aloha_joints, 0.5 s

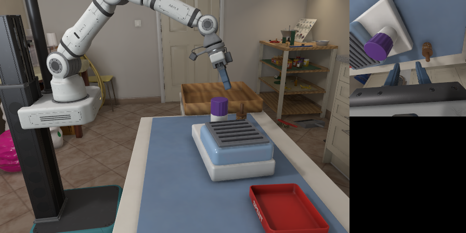R joints 23 41 76 -14 43 4, 707 -315 189, 27 -29 -92, 35 92 -19, 36. Torso joints 484. Base. Camera 417 -1227 444, 9 93 -37, 99 -12 -4
[0.403, 0.721, 1.321, -0.242, 0.743, 0.077, 0.33, 0.484, 0.000, 0.000, 0.000]

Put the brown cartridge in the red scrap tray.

[0.345, 0.692, 1.437, -0.455, 0.562, -0.611, 0.33, 0.484, 0.000, 0.000, 0.000]
